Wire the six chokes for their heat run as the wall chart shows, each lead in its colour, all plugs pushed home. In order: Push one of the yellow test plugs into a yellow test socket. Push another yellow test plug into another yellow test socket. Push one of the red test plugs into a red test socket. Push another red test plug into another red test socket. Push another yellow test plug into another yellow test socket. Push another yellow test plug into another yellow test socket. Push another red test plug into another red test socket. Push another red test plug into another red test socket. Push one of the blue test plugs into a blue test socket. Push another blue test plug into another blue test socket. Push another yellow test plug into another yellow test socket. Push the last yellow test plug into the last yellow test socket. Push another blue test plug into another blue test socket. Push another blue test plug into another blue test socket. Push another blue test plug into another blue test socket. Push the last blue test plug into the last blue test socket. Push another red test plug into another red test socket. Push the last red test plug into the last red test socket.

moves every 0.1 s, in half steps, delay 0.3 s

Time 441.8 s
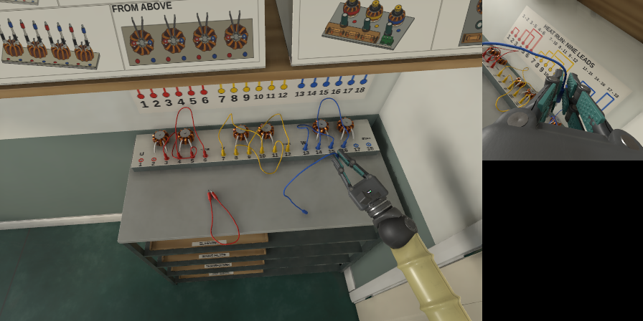C557 R565670364452485587583459539011e615679196

R590518561476532524500
R593518563474528523500
R587524564478522518500
R579530565484516513500e495496558
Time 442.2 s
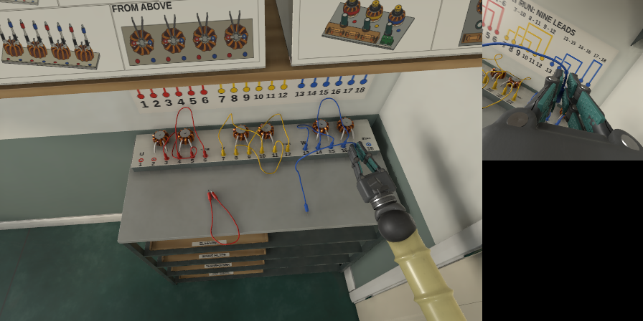C557 R582677375476492597596481522011e614689201

R559546570493510509500
R533568577502504507500
R512584581510500503500
R501594580514500501500
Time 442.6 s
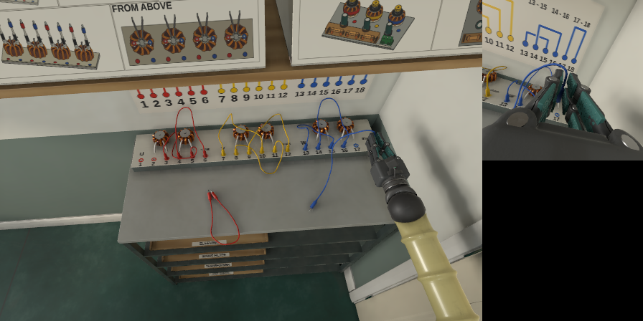C557 R601684389492506600600497508011e613688212

R496590573513500500500
R496582566509500502500
R495560552
R494536533503502500500
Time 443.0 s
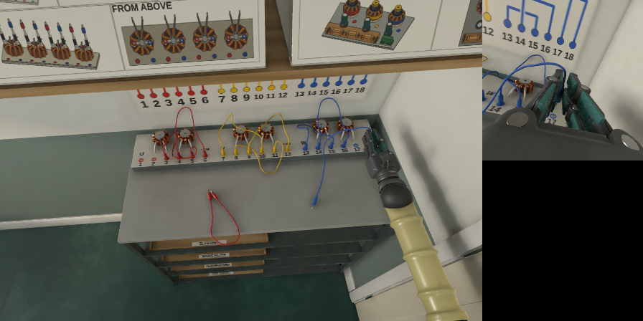C557 R605702405493501600600500507011e609697228

R496516518
hold
hold
hold
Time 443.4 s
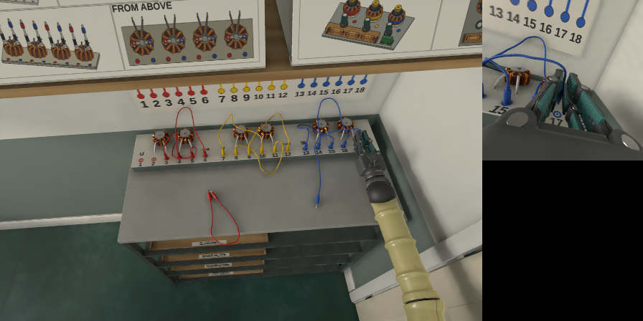C557 R605716415492498600600501508011e603705240

hold
hold
hold
hold
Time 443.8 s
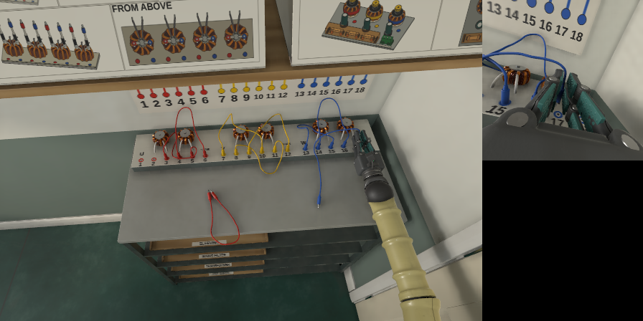C557 R605718417493497600600500507011e602707241

hold
hold
hold
hold
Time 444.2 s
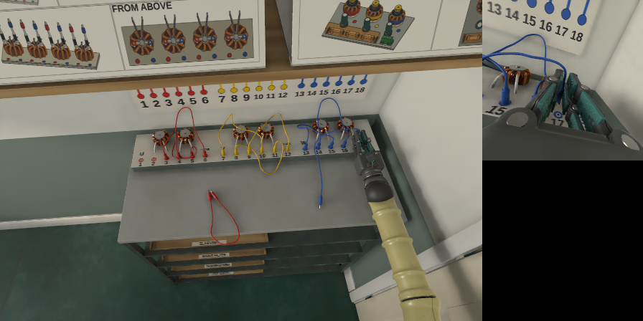C557 R605718417493497600600500507011e602707241

hold
hold
hold
hold
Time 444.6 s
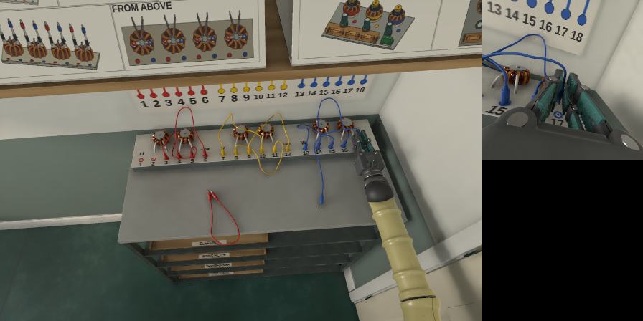C557 R605717417493497600600500507011e602707241

hold
hold
hold
hold
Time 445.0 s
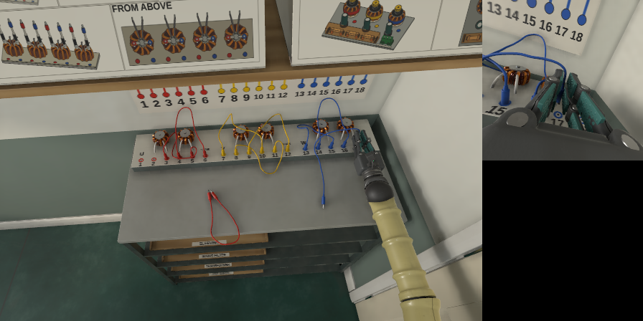C557 R605717417493497600600500507011e602707241

hold
hold
hold
hold
